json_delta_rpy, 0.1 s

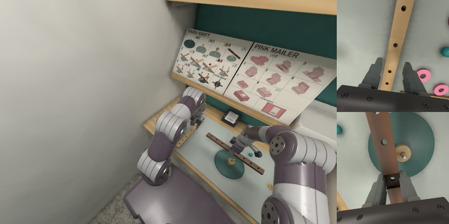R 487 -36 113, 1 1 -100, -100 -1 -1, 30. L 515 263 62, 0 0 -100, -4 100 0, 44. Base. Camera 1 56 813, 47 46 -75, 70 -72 0

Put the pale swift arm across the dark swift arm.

{"right": {"position": {"x": -7.0, "y": -8.2, "z": -0.6}, "grip": 0.01}}
